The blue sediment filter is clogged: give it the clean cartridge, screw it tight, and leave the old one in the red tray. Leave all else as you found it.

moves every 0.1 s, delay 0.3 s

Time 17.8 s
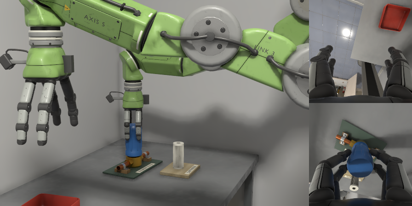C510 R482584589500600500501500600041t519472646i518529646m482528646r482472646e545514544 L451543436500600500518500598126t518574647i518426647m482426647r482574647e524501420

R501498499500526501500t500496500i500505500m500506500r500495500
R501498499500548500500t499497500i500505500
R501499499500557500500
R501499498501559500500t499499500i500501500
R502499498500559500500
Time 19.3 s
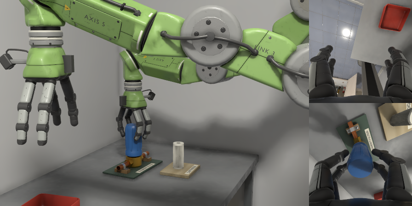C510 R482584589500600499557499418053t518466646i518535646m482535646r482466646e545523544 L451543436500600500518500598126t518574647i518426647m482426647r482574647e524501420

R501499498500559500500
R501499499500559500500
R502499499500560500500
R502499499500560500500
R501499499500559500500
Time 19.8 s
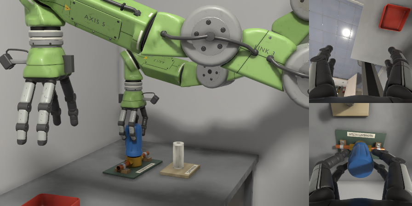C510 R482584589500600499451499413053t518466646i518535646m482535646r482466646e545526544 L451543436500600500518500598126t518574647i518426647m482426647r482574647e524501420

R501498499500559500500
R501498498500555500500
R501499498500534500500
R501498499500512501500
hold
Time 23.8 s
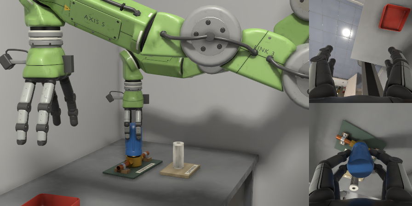C510 R482584589500600500501500600040t519472646i518528646m482527646r482472646e545516544 L451543436500600500518500598126t518574647i518426647m482426647r482574647e524501420

Rt500499500i500501500m500501500r500499500
R502498498500502500500t500499500i500501500m500501500r500499500
Rt500498500i500501500m500501500r500498500
R502499499500506500500t500498500i500502500m500502500r500498500
R501499499500526500500t500496500i500503500m500503500r500496500
R501498498500547500500i500503500
R501498498500557500500i500503500m500503500r500497500
R501499499501559500500
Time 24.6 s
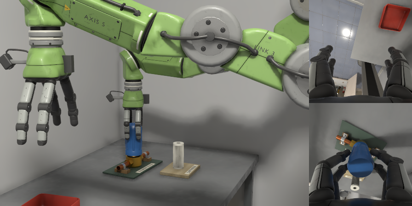C510 R482584589500600500505500600045t519469646i518530646m482530646r482470646e545516544 L451543436500600500518500598126t518574647i518426647m482426647r482574647e524501420

R501499499501560500500i500502500m500502500r500498500
R501499499500559500500t500499501r500498501
R502499499500559500500
R502498499500559500500
R501498498500559500500
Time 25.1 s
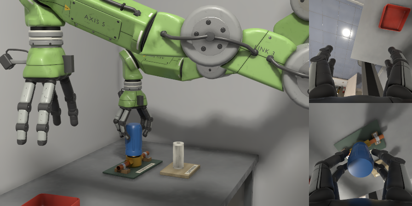C510 R482584589501600500588499548052t519466646i518534646m482533646r482467646e545520544 L451543436500600500518500598126t518574647i518426647m482426647r482574647e524501420

R501499499500559500500m500501501
R502499499500559500500
R501499499501560500500
R501499498500559500500
R501498498500559500500
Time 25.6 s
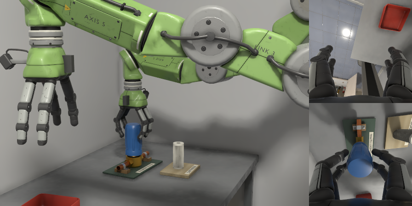C510 R482584589501600499574499433053t519465647i518535646m482535646r482465647e545524545 L451543436500600500518500598126t518574647i518426647m482426647r482574647e524501420

R502498499500559500500
R502499499500559500500
R501499499500559500500
R501499499500559500500
R501499498500559500500
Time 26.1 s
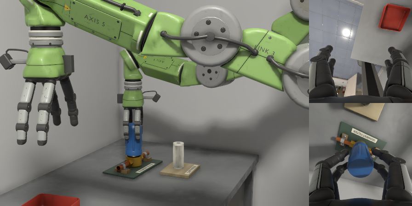C510 R482584589500600499482499402053t519465647i518535646m482535647r482465647e545526544 L451543436500600500518500598126t518574647i518426647m482426647r482574647e524501420

R502499498500559500500
R501498499500559500500
R501498499500555500500
R502499499500535500500
hold
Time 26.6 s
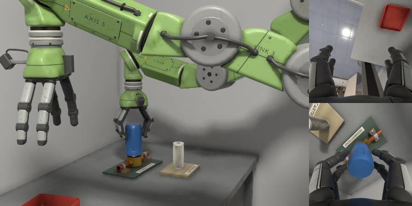C510 R482584589500600500404500473053t519465647i518535646m482535647r482465647e545528544 L451543436500600500518500598126t518574647i518426647m482426647r482574647e524501420

hold
hold
Rt499505500i500495501m500495500r500505500
hold
Rt500505500i500495500m500494500r500505500
R501499498500499500500t500504500i500495500m500495500r500505500
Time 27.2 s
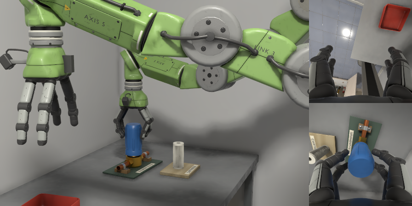C510 R482584589500600500403500526053t519465647i518535646m482535647r482465647e545529544 L451543436500600500518500598126t518574647i518426647m482426647r482574647e524501420

Rt500505499i500492498m500492498r500507498
R502498499500495500500t500510497i500484496m500485496r500515496
R502498499500474500500t500511496i500483495m500483495r500516495
R502498498501453501500t500509497i500485496m500486496r500513497
R502498498501443501500t500507498i500487497m500488497r500510498
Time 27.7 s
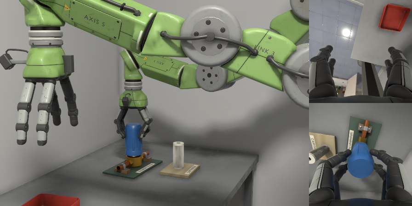C510 R482584589500600500403500525042t518472647i518529647m482529647r482471647e545529544 L451543436500600500518500598126t518574647i518426647m482426647r482574647e524501420

R501497498500441500500t500506499i500488497m500489497r500509498
R501497498500440499500i500489497
R502498498500440500500
R502498498500441500500t500506498i500490497m500490497r500509498
R502498498500441500500m500491498r500508498
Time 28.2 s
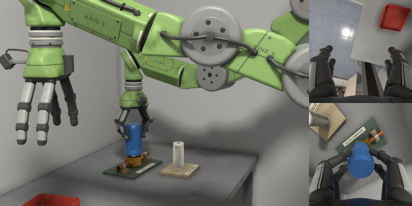C510 R482584589500600499422499437039t519473646i518528646m482528646r482473646e545527544 L451543436500600500518500598126t518574647i518426647m482426647r482574647e524501420

R502498498500440500500i500491498
R502497498500440500500i500490498m500490498r500510498
R502497498500441500500t499508498i500488497m500488497r500512497
R502498498500441500500t499509498r500513497
R502498499500441500500
